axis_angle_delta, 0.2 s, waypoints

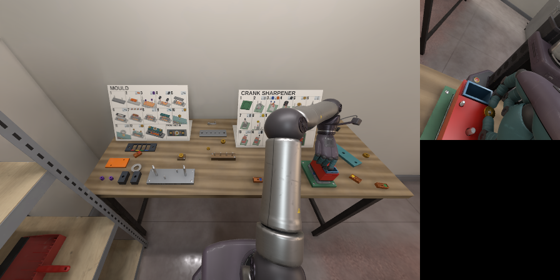R 425 -327 870, -4 -9 -100, -99 17 2, 6, tips 17 32 107, 18 60 108, 7 45 63, -10 42 56, -22 41 51. Base. Head 0 45. Camera 24 153 1418, 71 0 -71, 0 -100 0

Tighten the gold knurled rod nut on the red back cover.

position: 0.0 -0.1 -0.1; rotation: 0.10 0.01 0.99 5.0; gripper: 0.0; thumb: 0.0 0.2 -0.1; index: 0.0 -0.2 -0.1; middle: 0.0 0.0 0.0; ring: 0.0 0.0 0.0; little: 0.0 0.0 0.0
base: 0.0 0.0 0.0
